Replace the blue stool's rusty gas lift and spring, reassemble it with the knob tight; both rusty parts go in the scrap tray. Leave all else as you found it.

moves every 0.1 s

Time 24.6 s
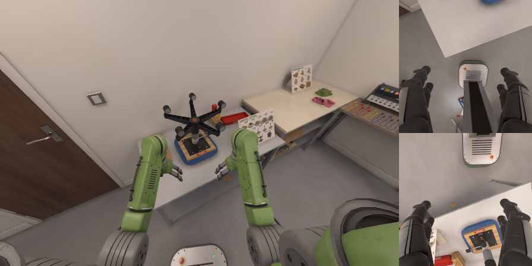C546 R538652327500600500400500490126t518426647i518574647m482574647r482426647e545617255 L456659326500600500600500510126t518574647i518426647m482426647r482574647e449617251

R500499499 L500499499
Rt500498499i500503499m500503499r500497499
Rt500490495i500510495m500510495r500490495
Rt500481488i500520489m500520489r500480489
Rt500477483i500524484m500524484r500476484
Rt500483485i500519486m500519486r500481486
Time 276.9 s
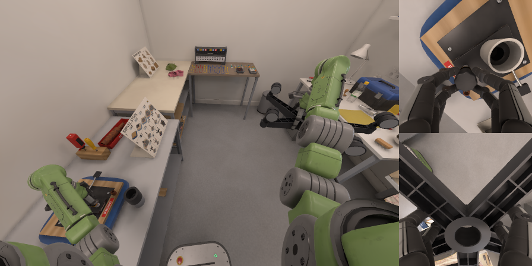C546 R621609376500600500543500590118t517436645i518570644m482545646r482460646e584568311 L364673301501600500432501573022t519519646i518482646m482482646r482520646e422626253

Ri498420490m499428458r499568461 L498499497500558500500
Ri498420490m499428458r499568461 L498499497500549500500
Ri498420490m499428458r499568461 L498500497500527500500
Ri498420490m499428458r499568461 Le495515505
Ri498420490m499428458r499568461 L498499498i501520491m501521491r501479492
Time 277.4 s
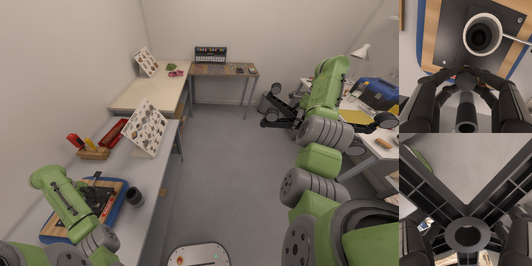C546 R621609376500600500543500590118t517436645i518570644m482545646r482460646e584568311 L364673301501600499481501598022t519520646i518482646m482483646r482520646e422628253

Ri498420490m499428458r499568461
Ri498420490m499428458r499568461 Lt499491497i501513495m501513495r501487495
Ri498420490m499428458r499568461 Lt500499499i500502499m500502499r500498499
Ri498420490m499428458r499568461 Lt500501500i500499500m500499500r500501500
Ri498420490m499428458r499568461 Lt500501500i500499500m500499500r500501500
Ri498420490m499428458r499568461 Lt500501500i500498500m500498500r500501500
Ri498420490m499428458r499568461 L498500498t500502500i500498500m500498500r500502500
Ri498420490m499428458r499568461 Lt500505500i500493500m500492500r500504500
Ri498420490m499428458r499568461 Lt499505500i500494500m500492500r500505500
Ri498420490m499428458r499568461 Lt499503500r500504500
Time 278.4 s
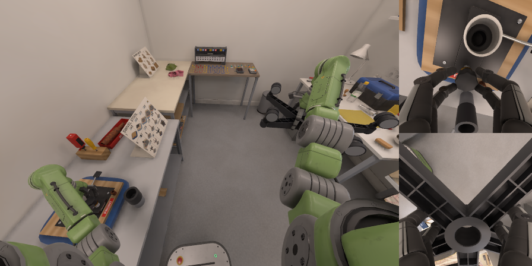C546 R621609377500600500543500590118t517436645i518570644m482545646r482460646e584568311 L364673301500600499480501598036t519527646i518475646m482475647r482526646e422628254

Ri498421490m499428458r499568461 Lt499500500m500498500r500502500
Ri498421490m499428458r499568461 L499500499500491500500r500499500
Ri498421490m499428458r499568461 L499500499500470500500m500501500r500499500
Ri498421490m499428458r499568461 L499500498501451500500
Ri498421490m499428458r499568461 L499500498501442500500
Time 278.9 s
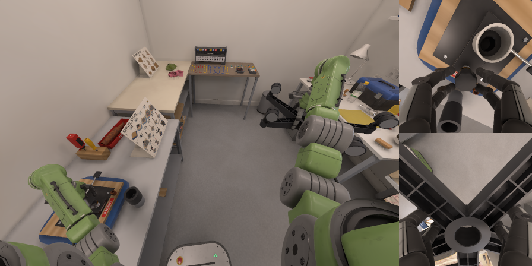C546 R621609377500600500543500590118t517436645i518570644m482545646r482460646e584568311 L364673301500600499454501589037t518527646i518473646m482473647r482527646e422627253

Ri498421490m499428458r499568461 L499500498500441500500
Ri498421490m499428458r499568461 L499500498500441500500
Ri498421490m499428458r499568461 L499500498500441500500
Ri498421490m499428458r499568461 L499500499500441500500
Ri498421490m499428458r499568461 L498500499500441500500
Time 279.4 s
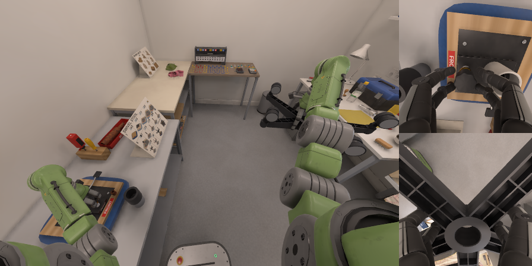C546 R621609377500600500543500590118t517436645i518570644m482545646r482460646e584568311 L364673301500600500400500491037t518527646i518473646m482473647r482527646e423622253

Ri498421490m499428458r499568461 L498500498500441500500
Ri498421490m499428458r499568461 L499500498500442500500
Ri498421490m499428458r499568461 L499499498500441500500
Ri498421490m499428458r499568461 L499500499500441500500e501495500
Ri498421490m499428458r499568461 L499500498500441500500
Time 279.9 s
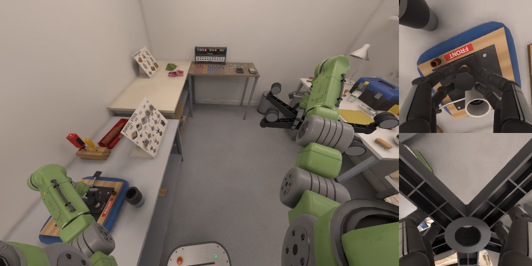C546 R621609377500600500543500590118t517436645i518570644m482545646r482460646e584568311 L364673301500600500451500413037t518527646i518473646m482473647r482527646e423617252

Ri498421490m499428458r499568461 L499500499500441500500
Ri498421490m499428458r499568461 L499500498500441500500
Ri498421490m499428458r499568461 L499500498500441501500
Ri498421490m499428458r499568461 L499500498501441501500
Ri498421490m499428458r499568461 L499500499501442500500e499496501
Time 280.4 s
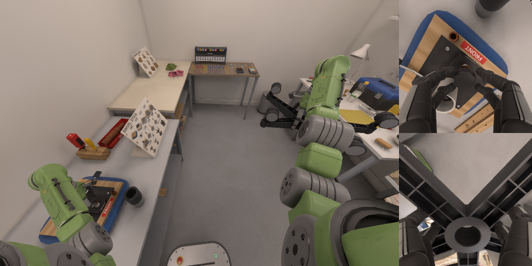C546 R621609377500600500543500590118t517436645i518570644m482545646r482460646e584567311 L364673301499600499562500422037t518527646i518473646m482473647r482527646e424612252

Ri498421490m499428458r499568461 L498500498501441500500e498499502
Ri498421490m499428458r499568461 L498500498500441500500e499501502
Ri498421490m499428458r499568461 L499500499500441500500e499499502
Ri498421490m499428458r499568461 L499500499500441500500e499500502
Ri498421490m499428458r499568461 L499499498500441500500e499500502
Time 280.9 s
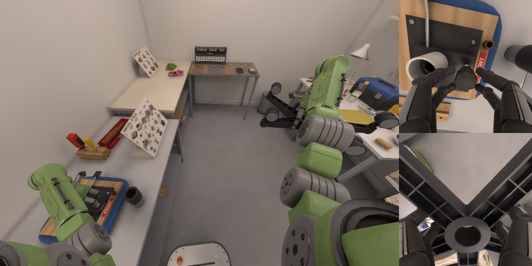C546 R621609377500600500543500590118t517436645i518570644m482545646r482460646e584567311 L364673301500600499598500517037t518527646i518473646m482473647r482527646e424612252

Ri498421490m499428458r499568461 L499500498500441500500e499501501
Ri498421490m499428458r499568461 L499500499500441501500e499499501
Ri498421490m499428458r499568461 L499500499500441501500
Ri498421490m499428458r499568461 L499500498501442500500e499496501
Ri498421490m499428458r499568461 L499500497501450500500
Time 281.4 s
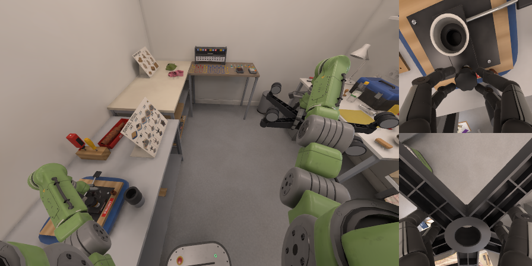C546 R621609377500600500543500590118t517436645i518570644m482545646r482460646e584567311 L364673301500600499532501595037t518527646i518473646m482473647r482527646e423611252

Ri498421490m499428458r499568461 L498500498500471500500
Ri498421490m499428458r499568461
Ri498421490m499428458r499568461
Ri498421490m499428458r499568461
Ri498421490m499428458r499568461 Lt500497500i500504500m500504500r500496500
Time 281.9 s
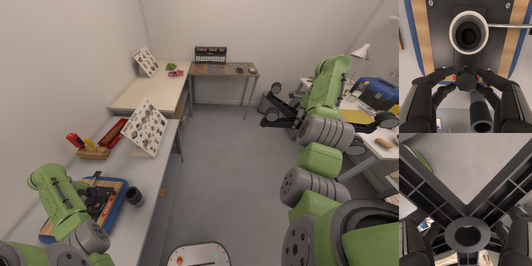C546 R621609377500600500543500590118t517436645i518570644m482545646r482460646e584567311 L364673301500600499507501600037t518527646i518473646m482473647r482527646e423610252

Ri498421490m499428458r499568461 Lt500496500m500505500r500495500
Ri498421490m499428458r499568461 Lt500496500i500504500m500505500
Ri498421490m499428458r499568461 Lt500496500i500504500m500505500r500500501
Ri498421490m499428458r499568461 L499500498t500499500i500504500m500505500r500501500
Ri498421490m499428458r498568461 Lt500501500i500504500m500505500
Ri498421490m499428458r498568461 Li500504500m500500499
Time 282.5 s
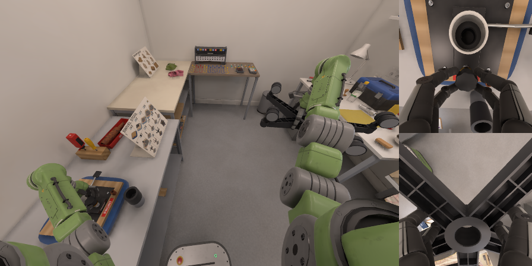C546 R621609377500600500543500590118t517436645i518570644m482545646r482460646e584567311 L364673301500600499508501600027t518524646i518480646m482480647r482525647e423610252

Ri498421490m499428458r498568461 Li500504500m500499500
Ri498421490m499428458r498568461 Li500499500m500501500r500499500
Ri498421490m499428458r498568461 Lt500495499i500506498m500509498r500492498
Ri498421490m499428458r498568461 Lt500492498i500510497m500513496r500488497
Ri498421490m499428458r498568461 Lt500491497i500512495m500513495r500487496
Ri498421490m499428458r498568461 L499500499500509500500t500490497i500514495m500515495r500486496
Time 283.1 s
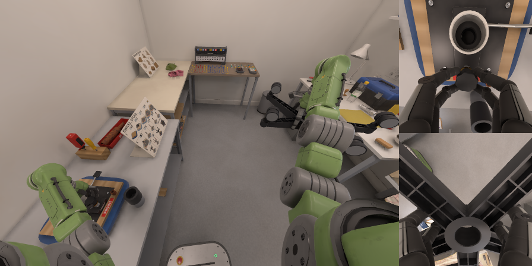C546 R621609377500600500543500590118t517436645i518570644m482545646r482460646e584567311 L364673301500600499509501600023t518522646i518483646m482482646r482523646e423610252

Ri498421490m499428458r498568461 L499500499500531500500t500490497i500515494m500516494r500485495
Ri498421490m499428458r498568461 L499500499501550499500r500485495
Ri498421490m499428458r498568461 L499500498501558499500t500490497i500516494m500517494r500484495
Ri498421490m499428458r498568461 L499500498500559500500t500488496i500518493m500519493r500482494
Ri498421490m499428458r498568461 L500500498500559500500t499487495i500520491m500521491r500480492
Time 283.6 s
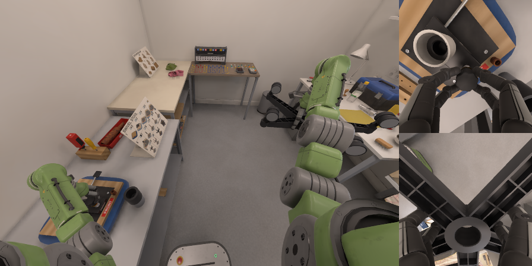C546 R621609377500600500543500590118t517436645i518570644m482545646r482460646e584567311 L364673301500600499578501562022t519521646i518483646m482483646r482522646e424613252

Ri498421490m499428458r498568461 L500500498500559499500t499486495i500521491r500479492
Ri498421490m499428458r498568461 L500500498500559499500
Ri498421490m499428458r498568461 L500499497500560499500
Ri498421490m499428458r498568461 L500500497500560499500
Ri498421490m499428458r498568461 L500500497500559500500
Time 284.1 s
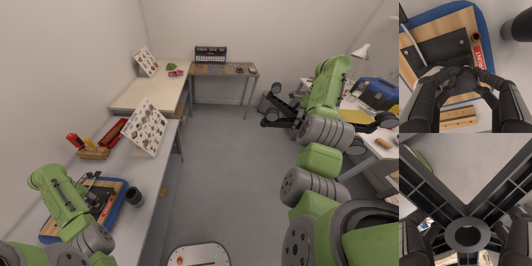C546 R621609376500600500543500590118t517436645i518570644m482545646r482460646e584567311 L364673301499600500587500451021t519520646i518483646m482483646r482521646e424617252

Ri498421490m499428458r498568461 L500500496500559500500
Ri498421490m499428458r498568461 L500500496500559499500
Ri498421490m498428458r498568461 L499500496499559499500m501522490r501481493
Ri498421490m498428458r498568461 L499500496499559500500
Ri498421490m498428458r498568461 L499500496499559500500
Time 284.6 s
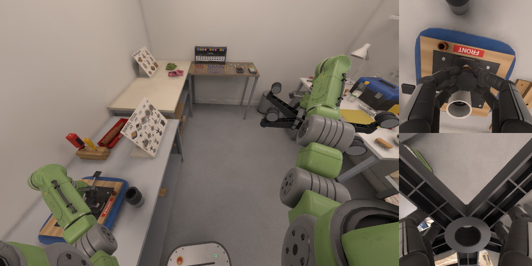C546 R621609376500600500543500590118t517436645i518570644m482545646r482460646e584567310 L364673301499600500498500400021t519520646i518483646m482483646r482521646e423621252

Ri498421490m498428458r498568461 L498500495500559499500
Ri498421490m498428458r498568461 L498500495500559499500
Ri498421490m498428458r498568461 L498500495499560500500
Ri498421490m498428458r498568461 L498500496499559500500
Ri498421490m498428458r498568461 L497500496500559500500
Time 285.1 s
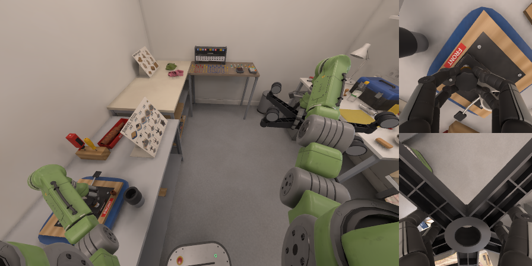C546 R621609376500600500543500590118t517436645i518570644m482545646r482460646e584567310 L365673301501600500411501454021t519520646i518483646m482483646r482521646e422625253

Ri498421490m498428458r498568461 L497500496500559500500i501522490m501522490r501481493
Ri498421490m498428458r498568461 L497499496500559500500
Ri498421490m498428458r498568461 L497500497500559500500
Ri498421490m498428458r498568461 L497500497500559500500
Ri498421490m498428458r498568461 L497499497500559500500
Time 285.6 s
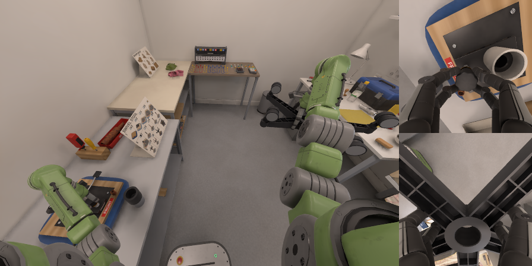C546 R621609376500600500543500590118t517436645i518570644m482545646r482460646e584567311 L364673301501600500417501556021t519520646i518483646m482483646r482521646e421629253

Ri498421490m498428458r498568461 L497500497500559500500
Ri498421490m498428458r498568461 L497500498500559500500
Ri498421490m498428458r498568461 L497499498500550500500i501522491m501522491r501481493
Ri498421490m498428458r498568461 L497499498500529500500i501522491m501522491r501481493
Ri498421490m498428458r498568461 Li501521491m501522491r501481493e497513503
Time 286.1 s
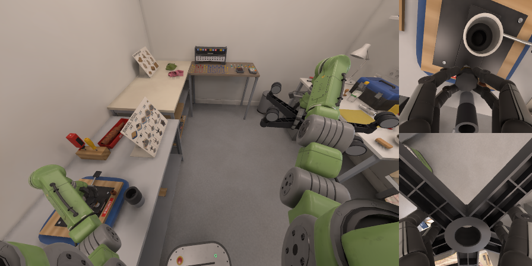C546 R621609377500600500543500590118t517436645i518570644m482545646r482460646e584567311 L364673301500600499482501598021t519520646i518483646m482483646r482521646e421632254

Ri498421490m498428458r498568461 Li501521491m501522491r501481493e497513503
Ri498421490m498428458r498568461 Li501522490m501522490r501481493e497513503
Ri498421490m498428458r498568461 Li502522490m502522490r502481493
Ri498421490m498428458r498568461 Li502522490m502522490r502481493
Ri498421490m498428458r498568461 Lt499492497i501513495m501514495r501488496
Ri498421490m498428458r498568461 Lt500499499i500502499m500502499r500498499
Ri498421490m498428458r498568461 Lt500501500i500499500m500499500r500501500
Ri498421490m498428458r498568461 L498500499t500501500i500499500m500499500r500501500
Ri498421490m498428458r498568461 Lt500502500i500499500m500499500r500501500
Ri498421490m498428458r498568461 Lt500502500i500498500m500498500r500502500
Ri498421490m498428458r498568461 Lt500505500i500493500m500492500r500505500
Ri498421490m498428458r498568461 Lt499504500i500491500m500491499r500506500
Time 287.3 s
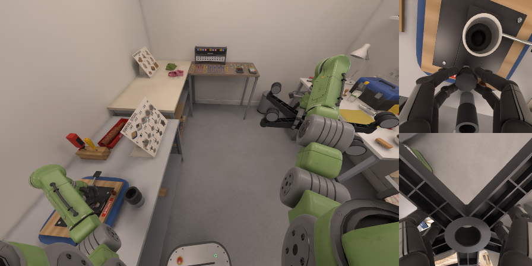C546 R621609377500600500543500590118t517436645i518570644m482545646r482460646e584567311 L364673301500600499482501598028t519524646i518480646m482479647r482524646e421632254

Ri498421490m498428458r498568461 Lt499502500i500494500r500504500
Ri498421490m498428458r498568461 Lm500498500r500500501
Ri498421490m498428458r498568461 L499500498501491500500r500498500
Ri498421490m498428458r498568461 L499500498501470500500
Ri498421490m498428458r498568461 L499500498500451500500t500500501r500499500
